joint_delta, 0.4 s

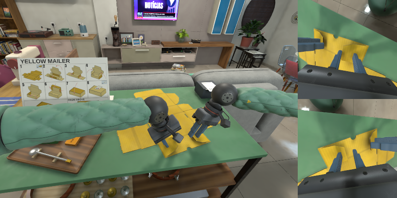R joints 104 34 -92 111 -64 72 -126, 656 42 35, -14 38 -91, -32 86 41, 34. L joints 129 55 -118 128 111 -57 86, 616 151 34, 14 -38 -91, -32 85 -41, 34. Torso joints 447. Camera 249 258 498, 82 -2 -57, -1 -100 3

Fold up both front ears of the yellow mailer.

R575486477481489603507501 L565475496474557353487510
